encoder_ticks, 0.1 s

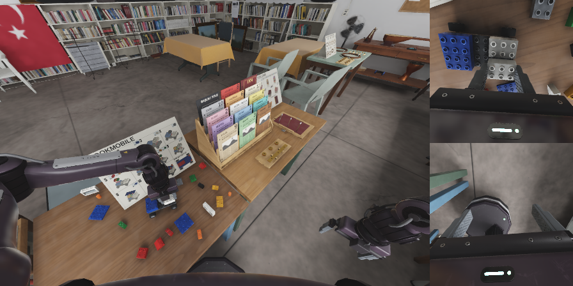R joints 64 109 -97 123 -59 -9 -39, 236 -451 104, -1 0 -100, -63 -77 0, 110. L joints 79 50 -106 106 -68 -13 -13, 409 210 69, -1 0 -100, 38 -92 0, 46. Torso joints 764. Base. Head 0 46. Camera 134 -1 717, 70 0 -72, 0 -100 0
2777,3285,945,3450,1378,1941,1600,110,2943,2612,845,3253,1270,1897,1905,46,764,0,0,2048,2047,2568

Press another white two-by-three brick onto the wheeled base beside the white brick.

2777,3285,945,3450,1378,1941,1600,110,2932,2609,840,3241,1283,1891,1894,37,764,0,0,2048,2049,2570
